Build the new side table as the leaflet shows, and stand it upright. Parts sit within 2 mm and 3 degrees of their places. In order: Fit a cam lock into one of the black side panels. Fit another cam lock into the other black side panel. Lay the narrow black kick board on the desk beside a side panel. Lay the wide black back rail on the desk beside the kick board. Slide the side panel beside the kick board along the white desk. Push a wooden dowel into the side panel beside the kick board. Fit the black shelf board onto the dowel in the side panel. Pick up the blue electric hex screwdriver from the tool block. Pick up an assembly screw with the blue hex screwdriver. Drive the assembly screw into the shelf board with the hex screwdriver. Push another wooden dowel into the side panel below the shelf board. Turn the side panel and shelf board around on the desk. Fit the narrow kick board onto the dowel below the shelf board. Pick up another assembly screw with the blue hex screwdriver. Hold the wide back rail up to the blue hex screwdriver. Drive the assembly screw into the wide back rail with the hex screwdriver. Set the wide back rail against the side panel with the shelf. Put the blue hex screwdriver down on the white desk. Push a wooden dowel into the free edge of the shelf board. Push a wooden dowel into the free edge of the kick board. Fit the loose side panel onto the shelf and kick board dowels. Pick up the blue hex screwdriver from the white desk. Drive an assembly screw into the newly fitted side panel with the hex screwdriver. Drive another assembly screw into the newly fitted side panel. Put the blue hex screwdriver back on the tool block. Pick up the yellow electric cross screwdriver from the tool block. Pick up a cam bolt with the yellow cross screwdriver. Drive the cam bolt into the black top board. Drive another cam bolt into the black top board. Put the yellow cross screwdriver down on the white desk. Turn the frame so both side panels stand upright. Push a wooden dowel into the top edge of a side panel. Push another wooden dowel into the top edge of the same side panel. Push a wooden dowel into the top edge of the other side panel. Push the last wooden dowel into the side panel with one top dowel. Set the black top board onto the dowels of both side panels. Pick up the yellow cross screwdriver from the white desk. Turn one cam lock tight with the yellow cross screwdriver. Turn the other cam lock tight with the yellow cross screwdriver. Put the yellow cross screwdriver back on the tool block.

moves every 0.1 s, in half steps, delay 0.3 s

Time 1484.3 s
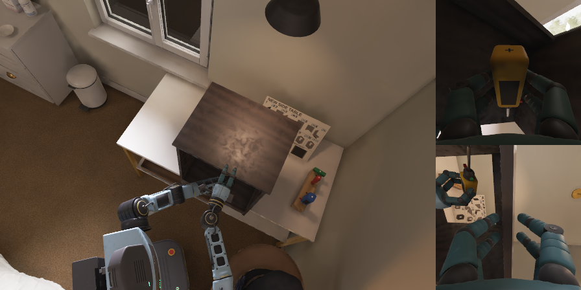C566 R536784339538510592504400509028t519478631i519522631m481522631r481478631e525778212 L538825385492418556434546559034t518526630i519475630m481475630r481526631e475847327

L505492493501466533500
L504492492503466531500
L504490489504468530500
L504486486507468530500
L503484482510468531500
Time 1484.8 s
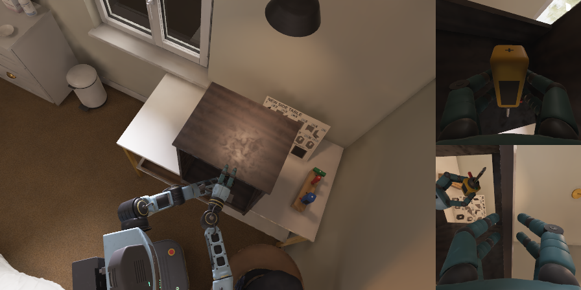C566 R536784339538510592504400509028t519478631i519522631m481522631r481478631e525778212 L540826386496418557415533540034t518526630i519475630m481475630r481526631e475848325

L502484480511466532500
L500484479513466531500
L500484479516466528500
L499482474519468526500
L500482472519468526500
